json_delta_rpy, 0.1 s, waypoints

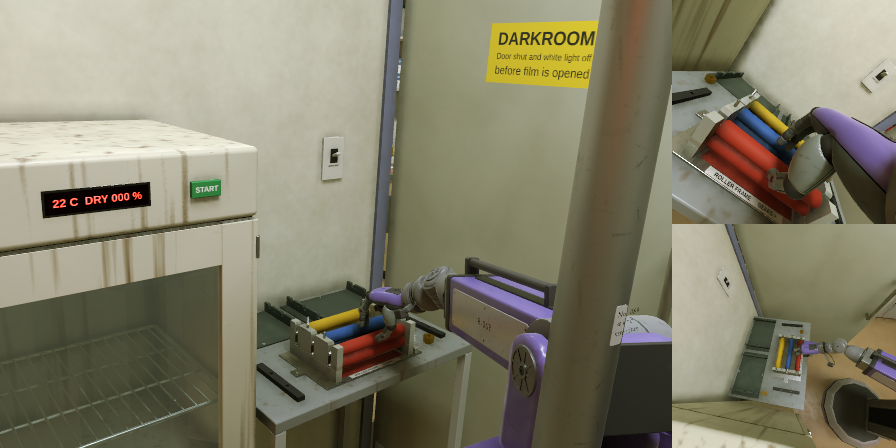R 673 -107 92, 33 7 -94, 91 22 34, 36, tips 15 22 122, 23 73 123, 6 73 123, -8 31 76, -18 32 67. Base. Camera -314 550 652, 84 -47 -26, -48 -88 5

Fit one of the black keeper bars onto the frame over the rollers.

{"arm": {"position": {"x": 2.9, "y": 77.7, "z": 27.2}, "rotation": {"roll": -10.7, "pitch": 2.5, "yaw": 22.9}, "grip": 0.40, "thumb": {"thumb_x": -0.1, "thumb_y": 0.2, "thumb_z": 0.0}, "index": {"index_x": 0.8, "index_y": -0.5, "index_z": 0.0}, "middle": {"middle_x": 0.0, "middle_y": 0.6, "middle_z": -0.1}, "ring": {"ring_x": 0.0, "ring_y": -0.1, "ring_z": 0.8}, "little": {"little_x": -0.1, "little_y": 0.1, "little_z": 3.3}}}
